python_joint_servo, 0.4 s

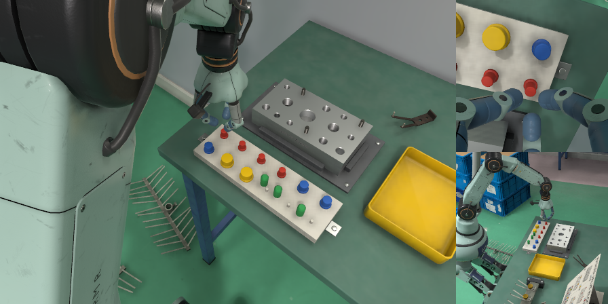R joints -25 17 101 -6 51 -47, 420 199 65, 0 0 -100, 25 97 0, 18, tips 0 -18 146, 14 8 146, -14 8 146. Torso joints 149. Base. Camera 95 -108 591, 42 39 -82, 65 -76 -2
arm.servo_j([-0.439, 0.299, 1.771, -0.106, 0.895, -0.815])
arm.gripper.move(0.018)
arm.move_thumb(0.000, -0.018, 0.146)
arm.move_index(0.014, 0.008, 0.146)
arm.move_middle(-0.014, 0.008, 0.146)
torso.move(0.149)
base.move(0.000, 0.000, 0.000)

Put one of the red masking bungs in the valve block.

arm.servo_j([-0.432, 0.347, 1.800, -0.112, 0.818, -0.812])
arm.gripper.move(0.013)
arm.move_thumb(0.000, -0.014, 0.146)
arm.move_index(0.012, 0.007, 0.147)
arm.move_middle(-0.012, 0.006, 0.147)
